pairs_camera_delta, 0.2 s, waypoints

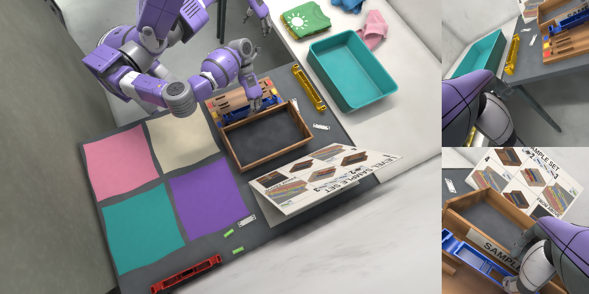R 130 -182 958, 1 46 89, 45 79 -41, 34, tips 15 22 124, 21 71 125, 4 71 125, -12 71 122. L 156 -548 1061, -4 32 95, -80 -58 16, 96, tips 15 12 123, 21 -106 124, 4 -106 125, -13 -107 122. Base. Camera 933, 4 -32 -95

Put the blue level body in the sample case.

R: position x=+1 y=-2 z=-10 rotation rx=+0.4 ry=-0.4 rz=+0.3 grip=+1 thumb thumb_x=+0 thumb_y=+1 thumb_z=+0 index index_x=+0 index_y=+1 index_z=+0 middle middle_x=+0 middle_y=+0 middle_z=+0 ring ring_x=+0 ring_y=-1 ring_z=+0 | base forward=+0 left=+0 turn_left=+0.1
